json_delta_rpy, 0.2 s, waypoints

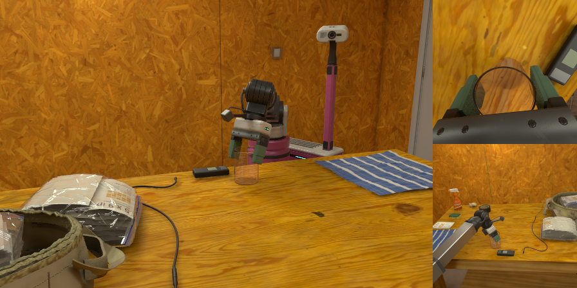R 743 605 73, 38 5 -93, 13 -99 0, 70. Camera 1494 1332 385, -64 -72 -25, -74 67 -2

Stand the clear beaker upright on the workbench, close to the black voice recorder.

{"arm": {"position": {"x": 0.2, "y": 0.0, "z": -0.4}, "grip": 1.00}}
